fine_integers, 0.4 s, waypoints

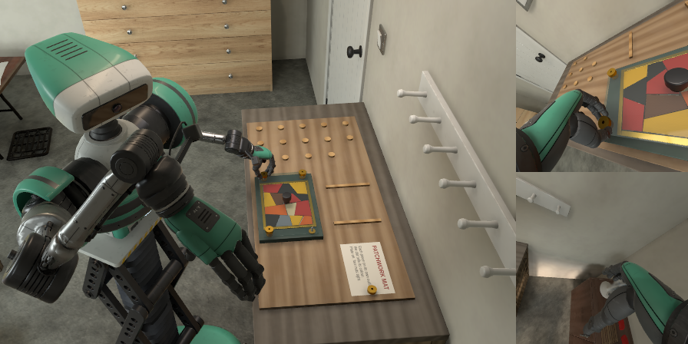R 507 -306 691, 0 0 -100, 100 0 0, 96, tips 15 -12 123, 21 106 124, 4 106 125, -13 107 122, -28 104 102. L 137 538 62, 0 3 -100, -47 -88 -2, 19, tips 17 -30 124, 24 -64 125, 6 -65 125, -10 -40 61, -21 -40 55. Base. Camera 797 -716 1319, -36 66 -66, 89 45 -4
50673,-30584,69112,22218,22204,-33,9600,1494,-1205,12306,2111,10566,12424,395,10633,12532,-1254,10669,12162,-2815,10436,10223,13749,53834,6181,-30215,7618,113,1898,1702,-3012,12410,2360,-6352,12491,598,-6467,12510,-967,-4039,6121,-2069,-3981,5520,0,0,0

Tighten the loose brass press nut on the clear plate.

50765,-30531,69085,22217,22201,-44,9600,1492,-1200,12307,2112,10562,12425,393,10631,12533,-1256,10666,12164,-2816,10434,10224,13639,53985,6188,-25922,17262,-192,392,1494,-4151,12042,2269,-5795,12366,594,-5964,12363,-965,-4087,5793,-2075,-3984,5284,6,-7,1
